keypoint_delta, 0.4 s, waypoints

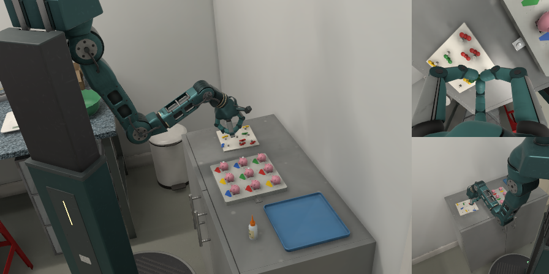R 10 880 1400, 14 99 5, -83 14 -54, 7, tips 0 -13 136, 8 4 135, -11 7 136. Base. Camera 943, -6 53 84, 99 11 0

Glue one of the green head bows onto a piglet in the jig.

R514484407500502487508500501t500503499i498499499m505497497 B500500500
